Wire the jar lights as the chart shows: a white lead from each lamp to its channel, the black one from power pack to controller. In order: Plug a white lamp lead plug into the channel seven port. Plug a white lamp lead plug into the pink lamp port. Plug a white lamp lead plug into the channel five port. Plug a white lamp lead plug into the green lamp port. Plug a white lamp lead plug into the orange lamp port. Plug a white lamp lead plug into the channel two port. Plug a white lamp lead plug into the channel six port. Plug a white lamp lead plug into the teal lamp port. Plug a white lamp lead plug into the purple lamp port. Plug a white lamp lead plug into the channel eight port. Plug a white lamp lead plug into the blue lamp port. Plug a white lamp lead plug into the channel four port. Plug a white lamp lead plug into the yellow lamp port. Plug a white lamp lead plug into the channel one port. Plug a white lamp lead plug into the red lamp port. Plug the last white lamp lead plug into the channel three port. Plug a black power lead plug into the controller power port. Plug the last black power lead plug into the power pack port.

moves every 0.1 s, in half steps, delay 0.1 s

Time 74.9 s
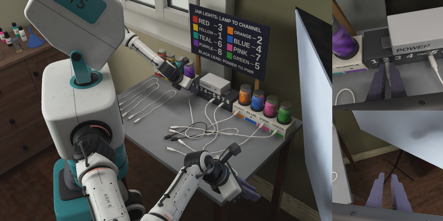C539 R549717407562576517527500404017e466660332 L516748589546577543568500427011e428660595

hold
L496502494500500502510
L496502494500500502506
hold
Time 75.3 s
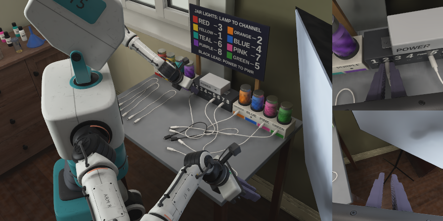C539 R549717407562576517527500404017e466660332 L516748589546577544569500427011e428660595

L496502494498502502500
hold
hold
hold
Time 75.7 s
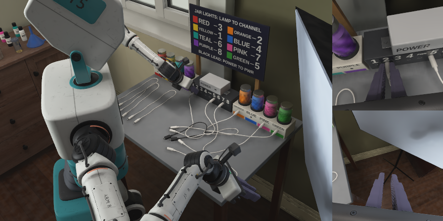C539 R549717407562576517527500404017e466660332 L515749589546578543568500427017e428660595

hold
L496498500
L494490496
L487478489
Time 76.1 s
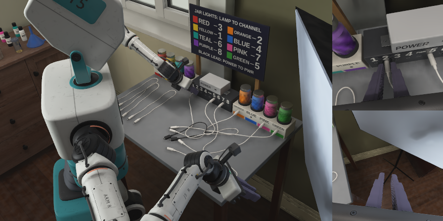C539 R549717407562576517527500404017e466660332 L514748588546578543568500427017e427660595

L479464480
L476462474496492500500
L480472470488482501500
L486484467478466504500e529482490
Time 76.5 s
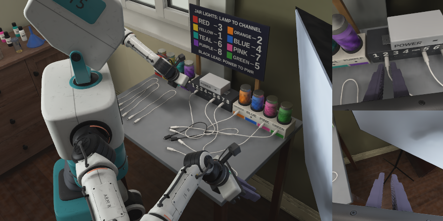C539 R549717407562576517527500404017e466660332 L510741584544579543571498430017e424658596

L491492459469446508500
L490496451465428509500
L486498443465416509500
L487498437469410512500
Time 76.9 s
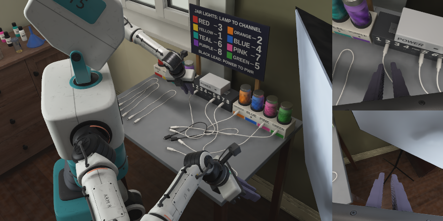C539 R549717407562576517527500404017e466660332 L507739572518591536597489478017e438656591

L487500435475408514500e573496459
L485502435483408517500
L485500435490406521500
L485504431498406524500
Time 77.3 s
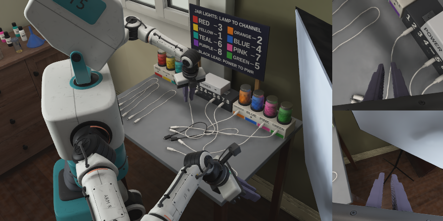C539 R549717407562576517527500404017e466660332 L505739558484596524588503548017e454657581

L487506431504408524500
L489506431512410527500e563522436
L491506431518412531500e557526428
L493506435520422532500e551530428
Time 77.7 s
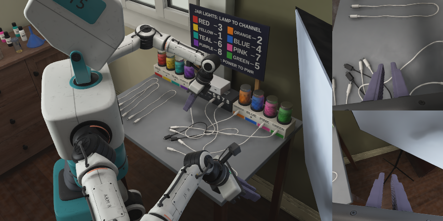C539 R549717407562576517527500404017e466660332 L502740544456589511542510590017e465661571

L494508447520438528500
L497506464519456519500
L499502480511476511500
L501502492504490504500
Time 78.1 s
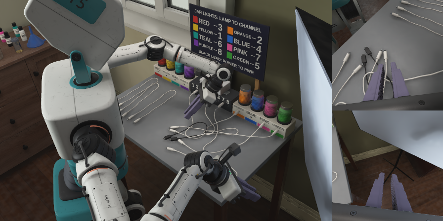C539 R549717407562576517527500404017e466660332 L501741534438578499500501600017e474667557

hold
hold
hold
L494502502500500500504
L486508501500502500500
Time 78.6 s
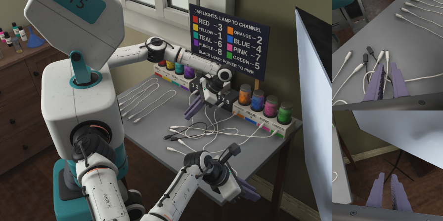C539 R549717407562576517527500404017e466660332 L501742533437578498498500600017e474668556

L470522502500504500500
L456534501500506500500
L450542502500506500500
L452546502500506500500
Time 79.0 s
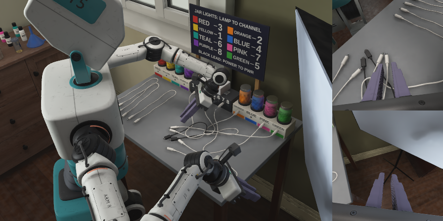C539 R549717407562576517527500404017e466660332 L494747533437578501501500600021e470671562

L466538501
L480528501
L492516499500500500500
L498508500
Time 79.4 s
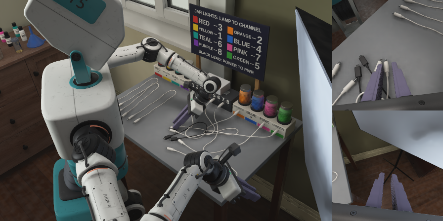C539 R549717407562576517527500404017e466660332 L487755534437578502503500600021e468674565

hold
hold
hold
L500500498500500500479
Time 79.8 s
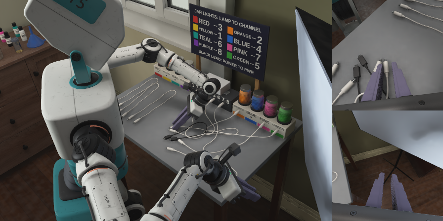C539 R549717407562576517527500404017e466660332 L487755534437578502503500600021e468674565

hold
L500502500
hold
hold
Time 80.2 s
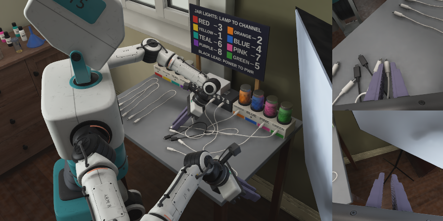C539 R549717407562576517527500404017e466660332 L487755533437578502503500600011e468674565

hold
L500496500
L500488500e504486500
L500470502
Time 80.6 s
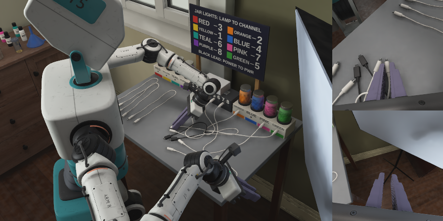C539 R549717407562576517527500404017e466660332 L487755533437578502503500600011e468674565

L500452502
L506446502496508498500
L513452509493520491500
L525458520487538483500
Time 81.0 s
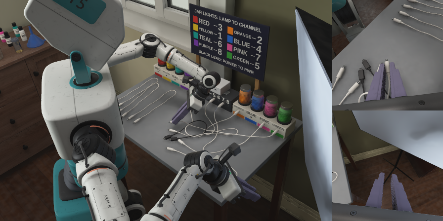C539 R549717407562576517527500404017e466660332 L488746534438579503506501600011e468668567

L540460529482560475500
L553460536482576471500e485452519
L561462537486586471500
L563468539492592473500
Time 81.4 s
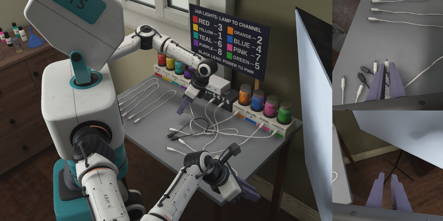C539 R549717407562576517527500404017e466661332 L498736541461590518555507584011e464657572

L565474539498596476500
L565484537505596480500e481478519
L568496535513596483500e483478515
L568508533521594486500
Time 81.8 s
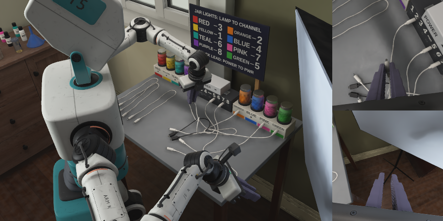C539 R549717407562576517527500404017e466660332 L510731548492594533594496534011e460653575

L566514533527592488500
L564522531535590491500
L562530529541584491500e493506508
L553536522539568493500e500508502
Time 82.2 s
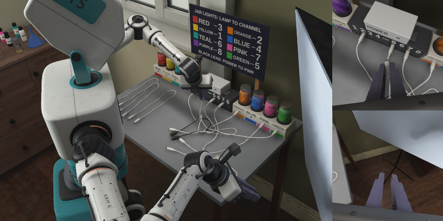C539 R549717407562576517527500404017e466660332 L527735557532583546589490455011e457653578

L537544515530548496500
L523548510520530497500
L512546507508514499500
L506536506
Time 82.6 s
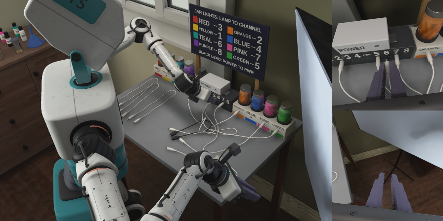C539 R549717407562576517527500404017e466660332 L534743560549573548570500429011e459656577

L506520506
L506508504
L504504502
L502500502
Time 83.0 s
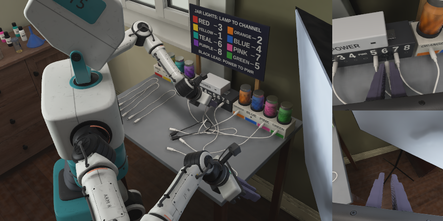C539 R549717407562576517527500404017e466660332 L535749561550573547569500428011e460659576

hold
hold
L500500502
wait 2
L504500504500502500500
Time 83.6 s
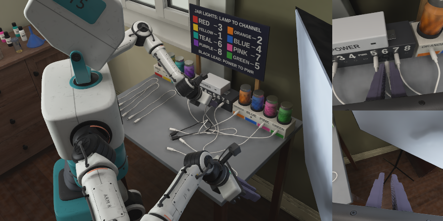C539 R549717407562576517527500404017e466660332 L535748561550573548569500428011e459659576

L507500509500504500500
L509500511
L509500509502502498500
L511498511
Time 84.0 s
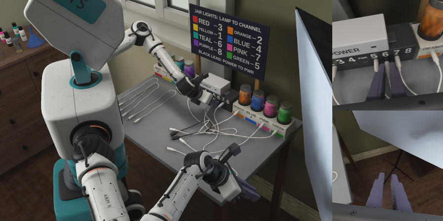C539 R549717407562576517527500404017e466660332 L537749563551572547568500426011e459659577

L515494517502500498500
L520492522502498496500
L524490526504498494500
L524490526
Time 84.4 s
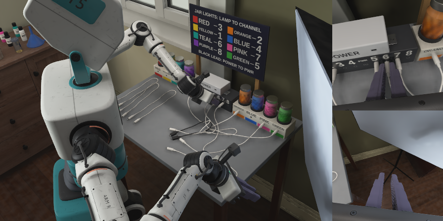C539 R548717406562576517527500404017e466660332 L539748565550573546568500426011e459659577

L518490521506498494500
hold
L518492521
L513494513504500494500
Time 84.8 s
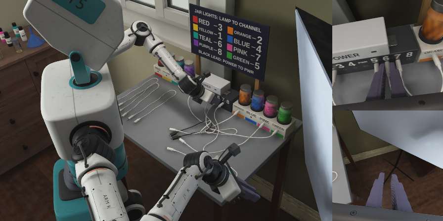C539 R548717406562576517527500404017e466660332 L539748565550573547568501426011e459659577

L506498506502500496500
L500500500500500498500
L496502496
L496502494
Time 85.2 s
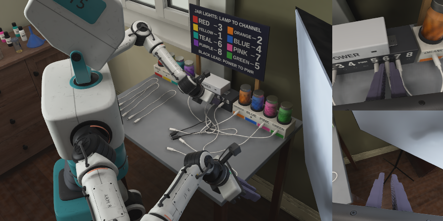C539 R549717407562576517527500404017e466660332 L539748565551572547568500427011e459660577

hold
hold
L496502494498502502510
L496502494498502502506
hold
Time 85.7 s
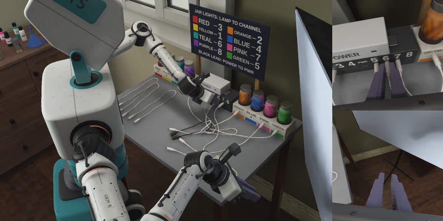C539 R549717407562576517527500404017e466660332 L539748565551572547568500426011e459660577

hold
hold
hold
L500500500
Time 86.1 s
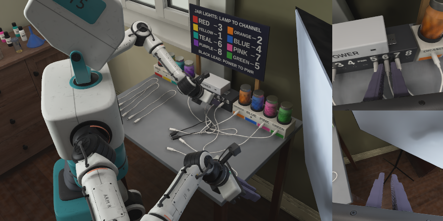C539 R549717407562576517527500404017e466660332 L538749564551573546567500426017e459660577

L496496498
L492490495
L485478487e496482504
L476466478500498500500e498474500
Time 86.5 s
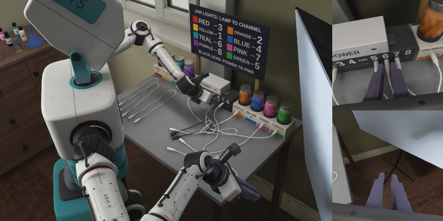C539 R549717407562576517527500404017e466660332 L537747563551573546567500426017e458659578

L472466474496492502500
L472476474490482503500
L468482474480462505500
L462490465471442508500
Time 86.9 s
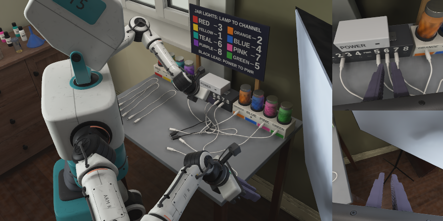C539 R549717407562576517527500404017e466660332 L530740556542578547578495438017e458654577

L455496459471426510500
L449498454473416510500
L446498450477410510500e535512460
L446500448483408513500e535514456
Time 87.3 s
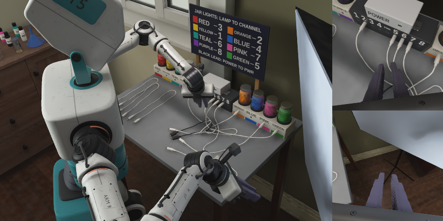C539 R549717407562576517527500404017e466660332 L519739546507589545600494496017e466657570

L446502446493408514500e538520449
L446504446501408516500
L446504446509408517500e534518444
L448508444515412519500e535500438
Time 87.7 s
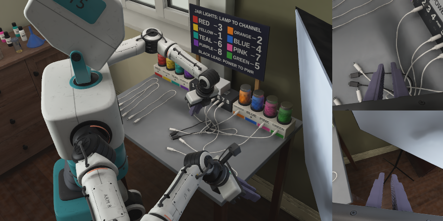C539 R549717407562576517527500404017e466660332 L507740534468588535578504562017e474662558

L458508451519424517500e528500442
L467504459519438515500e522512451
L476504472513458513500e512508467
L487504487508478507500e507498480
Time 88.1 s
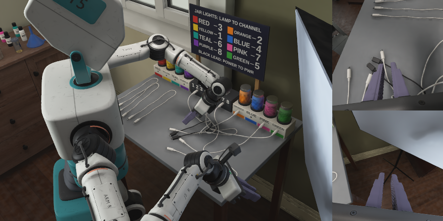C539 R549717407562576517527500404017e466660332 L500741525445579525543501590017e478662549

L496502494
hold
L500500500500500500500
hold
L500500500500500500504
L496502502
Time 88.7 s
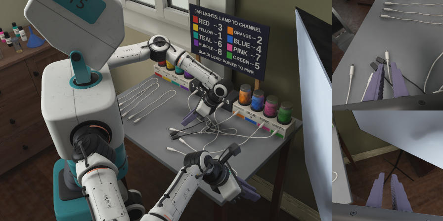C539 R549717407562576517527500404017e466660332 L499741524442578524537500593017e479662546

L488506505500502502500
L473516514502502506500
L454528523503502508500
L444538526503504510500
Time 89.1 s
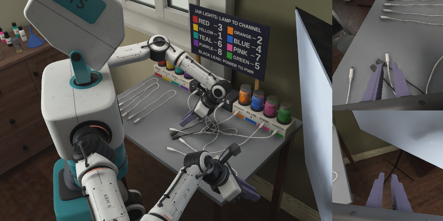C539 R549717407562576517527500404017e466660332 L494744526440576525538500592021e478664550

L442542524503504510500
L456538519503502508500
L475528512504500506500
L488518505
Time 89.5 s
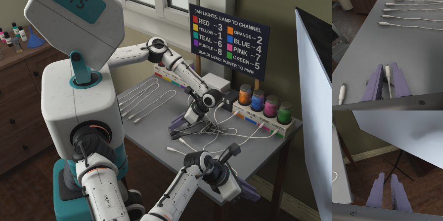C539 R549717407562576517527500404017e466660332 L484752531435571528540500592021e476669553

L496510502
L502504504
L507502509
L511502511
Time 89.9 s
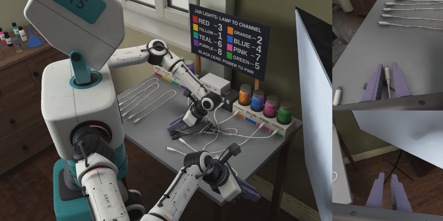C539 R549717407562576517527500404017e466660332 L483754532435570528540500592021e476670553

L513500509
L514500505
L514502501
hold
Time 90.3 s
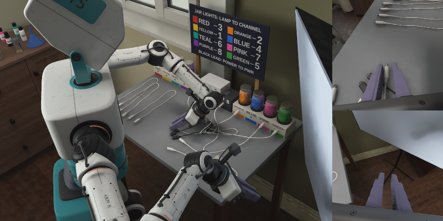C539 R549717407562576517527500404017e466660332 L485755533435570528540500592021e476671552

L504502500
L502502500
hold
hold
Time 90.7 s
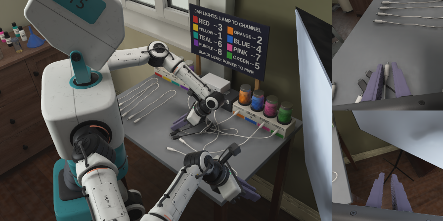C539 R549717407562576517527500404017e466660332 L487755533435570528540500592021e476671551

L502498498
L504496498e502494496
L504498498e505492492
L504502498e500496496
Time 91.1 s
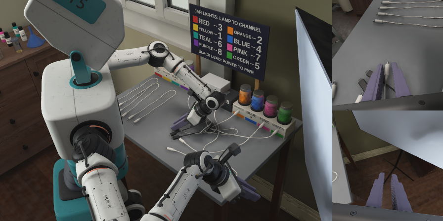C539 R549717407562576517527500404017e466660332 L487755533435570528540500592021e477671551

hold
L500502500
L500502500
hold
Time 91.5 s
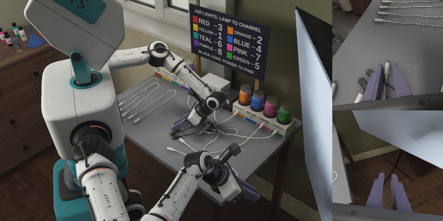C539 R549717407562576517527500404017e466660332 L488755533435570528540500592021e477671550

hold
hold
L500500500500500500479
hold
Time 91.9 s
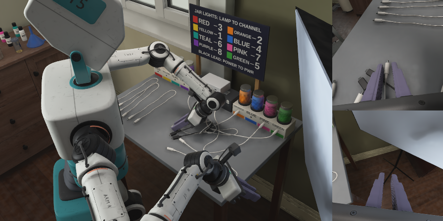C539 R549717407562576517527500404017e466660332 L488755533435570528540500592021e477671550

hold
hold
L500498500
L500490500
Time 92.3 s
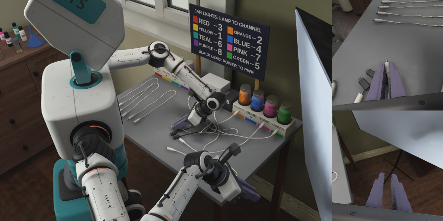C539 R549717407562576517527500404017e466660332 L488755533435570528540500592011e477671550

L500478500
L500458500
L500446506498504500500
L498450522494514496500
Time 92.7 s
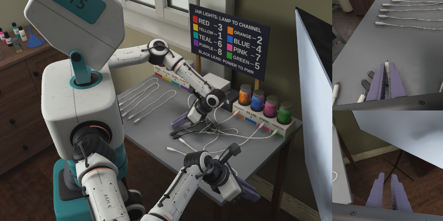C539 R549717407562576517527500404017e466660332 L488750533435571528540500592011e477668552

L497460542488526493500
L495464570483544489500e459442569
L495464594481560485500e440434584
L496464608481570483500
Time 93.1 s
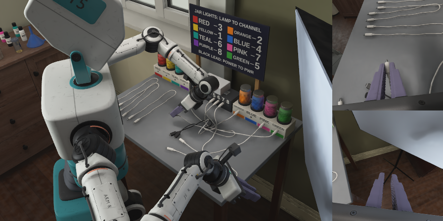C539 R549717407562576517527500404017e466660332 L487740542446577535559504581011e471657563

L496468614485576485500
L496474614493580487500
L496482612499582488500e378480577
L498492610505582490500e364506572
